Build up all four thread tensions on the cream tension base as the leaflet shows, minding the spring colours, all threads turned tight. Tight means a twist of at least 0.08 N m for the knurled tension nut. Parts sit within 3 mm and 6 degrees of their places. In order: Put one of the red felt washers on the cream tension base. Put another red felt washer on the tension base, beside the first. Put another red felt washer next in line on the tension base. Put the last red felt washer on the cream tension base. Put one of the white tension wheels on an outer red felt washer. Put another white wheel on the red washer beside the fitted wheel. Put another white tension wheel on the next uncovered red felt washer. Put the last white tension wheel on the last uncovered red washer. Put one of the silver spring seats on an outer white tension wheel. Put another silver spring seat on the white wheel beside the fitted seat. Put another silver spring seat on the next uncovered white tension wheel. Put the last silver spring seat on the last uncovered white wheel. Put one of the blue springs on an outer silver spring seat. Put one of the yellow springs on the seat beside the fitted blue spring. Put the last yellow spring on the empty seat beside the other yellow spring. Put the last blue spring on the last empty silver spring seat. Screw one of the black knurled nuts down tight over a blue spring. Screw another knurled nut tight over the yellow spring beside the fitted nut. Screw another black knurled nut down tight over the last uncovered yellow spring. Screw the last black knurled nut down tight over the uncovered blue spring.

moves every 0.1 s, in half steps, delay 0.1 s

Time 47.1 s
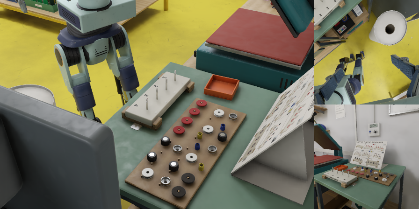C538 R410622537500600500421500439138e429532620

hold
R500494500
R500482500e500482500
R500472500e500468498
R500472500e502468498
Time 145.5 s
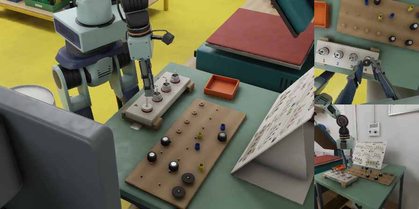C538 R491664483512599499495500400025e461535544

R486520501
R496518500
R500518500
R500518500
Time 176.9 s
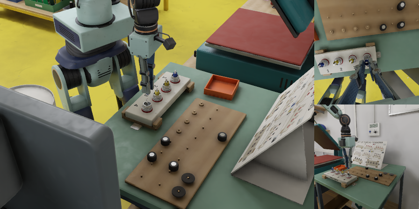C538 R491663482500600500461500408014e469537546

R494524500
R498520500
R500524500
R500528500
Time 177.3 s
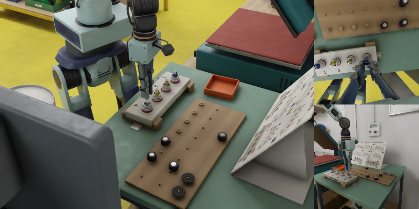C538 R490668483500600500460500408014e470538544

R500532500
R500530500
R500518502
R500506500
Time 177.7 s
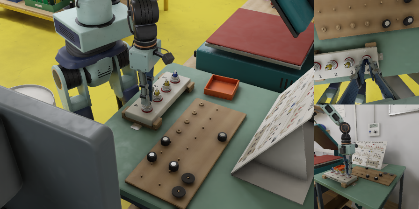C538 R490675483500600500460500408014e472541541

hold
hold
R500500500500500500510
R500500500500500500508
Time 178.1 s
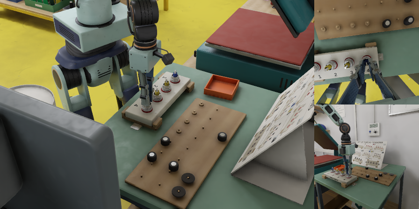C538 R490675483500600500460500408015e472541540

hold
hold
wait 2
R500482498
R502464494
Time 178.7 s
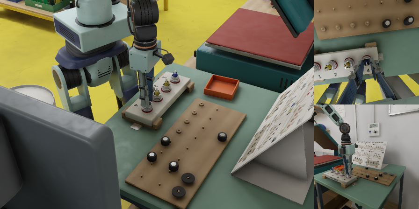C538 R490675483500600500460500408022e472541540

R509462476500502500500
R518474453500504500513
R529490429500506500500
R534500414500508500500
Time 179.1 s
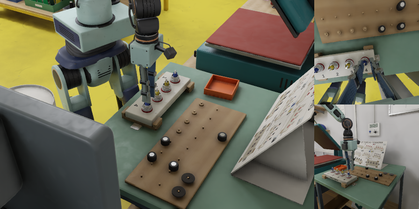C538 R492667477500600500459500409022e472540541

R536506410500510500500e537552444
R534514412500510500500
R531530427498508500500
R522544445498508500500
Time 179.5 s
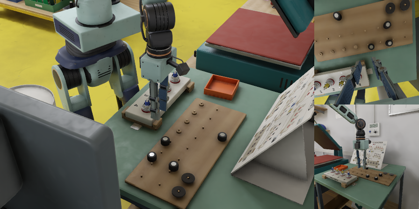C538 R501669456500600501452500412035e481555526

R511546469498506498500
R504538490498504498500
R500522498
R500506500498502500500
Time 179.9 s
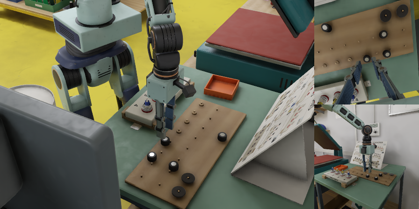C538 R503678451500600501449501414035e483561521

hold
hold
R500514500
R500526500
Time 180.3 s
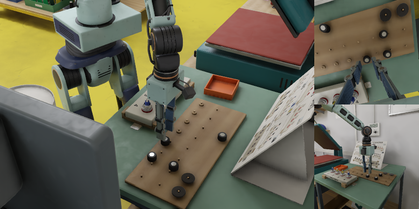C538 R503679451500600500448500415035e483561521

R500528500
R498524500
R498514500
hold
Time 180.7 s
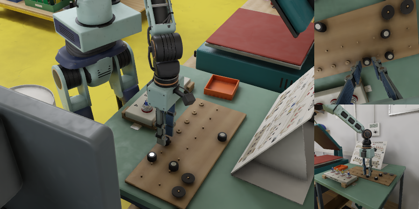C538 R503684451500600500448500414035e484564520

hold
R500500500500500498485
hold
R500500500500500500500
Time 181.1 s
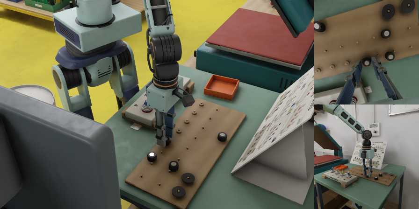C538 R503684451500600500448500414029e484564519

hold
hold
R500500500500500500493
R500500500500500500504
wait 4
R500478500500490500500
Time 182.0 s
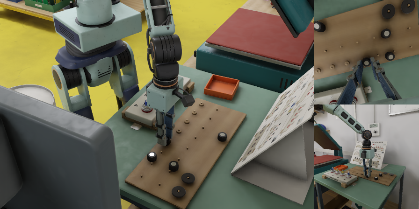C538 R503684451500600500448500414026e484564519

R500454500500474500500
R500426502500448500500
R500414508500424500500
R503424528502408500500e469452531
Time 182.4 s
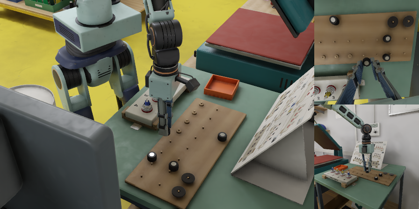C538 R503673451500600499475499403026e480558522

R506444554502402502500e472452539
R514470579500400502500e470450545
R514490595500400500500e470452547
R513500600502404500500
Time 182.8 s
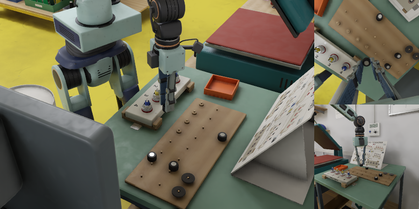C538 R505662464500600499547499412025e473547530

R513500606502402500500
R515500603502402500500
R515500603502402500500
R515500603502402502500
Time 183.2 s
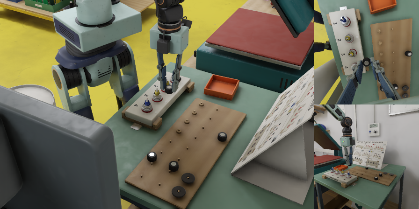C538 R507663487501600499595499468025e466538540

R515500603502404502500
R515500605502404500500
R513500602502406500500
R510500590502416500500
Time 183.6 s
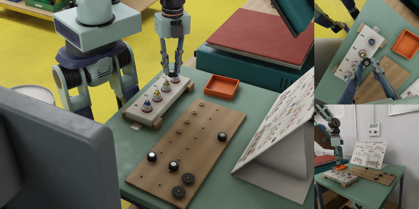C538 R509663510500600499591500541025e461533550

R511500572502432500500
R508500548502454500500
R503500526502476500500
R500500510502490500500
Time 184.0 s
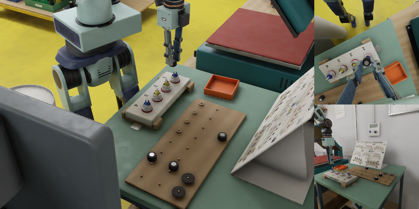C538 R511663524500600499565501576025e458530556

hold
hold
hold
R508508492
R515516485
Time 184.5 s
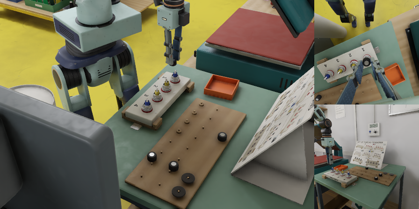C538 R511663525500600500562500578025e458530556

R513520487
R504520496
R500518500
R500516500
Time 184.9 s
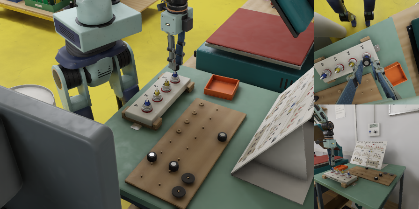C538 R513666523500600500563500578025e461532552

hold
R500502500
hold
hold
R500502500500550500500e511500512
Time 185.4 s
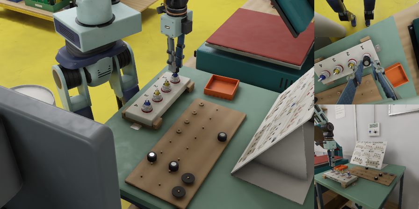C538 R513668523500600500563500578025e462533551

R500502500500600500500
R500502500500616500500
R500502500500620500500
R500502500500620500500
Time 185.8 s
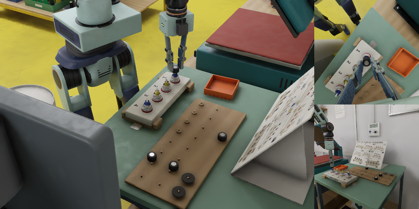C538 R513668523500600500595500530025e464533553

R500502500500622500500
R502502500500622500500
R502502500500620500500
R502502500500620500500
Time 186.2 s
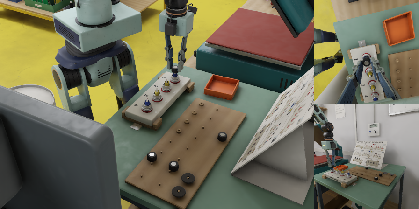C538 R513668523500600500583500444025e466532557

R502502500500620500500
R502502498500618500500
R502502498500618500500
R502502498498618500500e517502521
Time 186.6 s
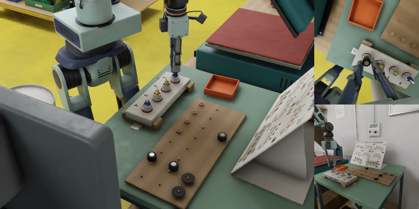C538 R513668523500600500508500400025e469533560

R502502498498620500500
R502502498498618500500
R502502496500620500500
R502502496500620500500
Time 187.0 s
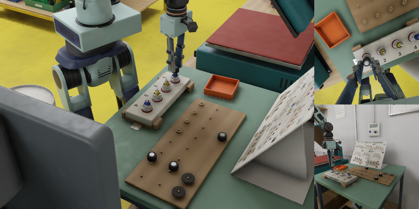C538 R513669523500600500420500440025e473533564

R502502496498618500500
R500502496498622500500
R500502496498620500500
R500500496498618500500e523506527
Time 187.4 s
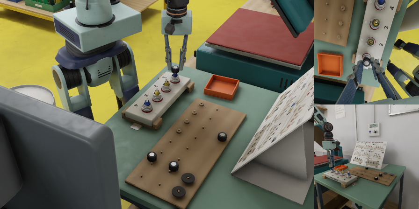C538 R513669523500600501401500515025e475534567

R500500496498620500500
R500500496498620500500
R500500496498620500500
R500500496498620500500
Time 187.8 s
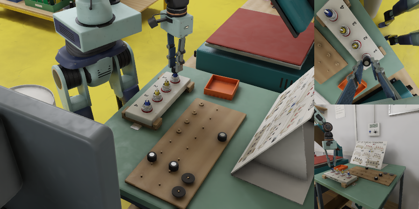C538 R513669523500600501449499586025e479535573

R500500496498620500500
R498500496498620500500
R498500496498610500500
R500500498498568502500
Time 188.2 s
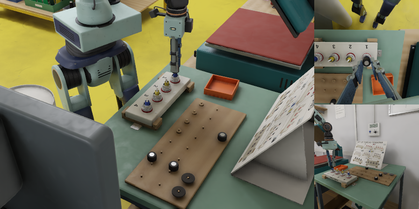C538 R513669523501600501545499589025e486538580

R500500498498526502500
hold
hold
R500500498500500500510
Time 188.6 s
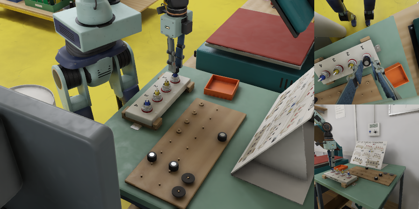C538 R513669523500600500563500578025e487539582

R500500498500500500508
hold
hold
R500500500500492500500
